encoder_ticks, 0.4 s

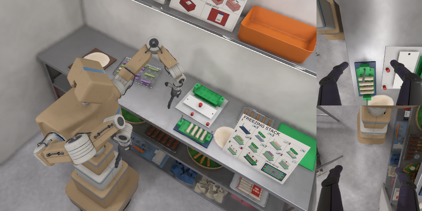R joints 136 -2 -103 107 -61 39 113, 283 -33 241, 0 0 -100, 0 100 0, 126, tips 0 -74 146, 0 74 147. L joints -13 126 2 112 -63 26 33, 296 502 176, -1 0 -100, 2 100 0, 104, tips 0 60 146, 0 -60 146. Torso joints 532. Base. Camera 650 -493 1414, -27 57 -78, 85 52 9
3598,2030,881,3263,1348,2494,3339,126,0,-74,146,0,74,147,1900,3482,2069,3325,1335,2347,2423,104,0,60,146,0,-60,146,532,0,0,2048

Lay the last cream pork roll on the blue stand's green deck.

3597,2031,877,3260,1349,2494,3334,126,0,-74,146,0,74,147,1893,3484,2073,3321,1337,2349,2425,104,0,61,146,0,-60,146,532,-109,21,2046
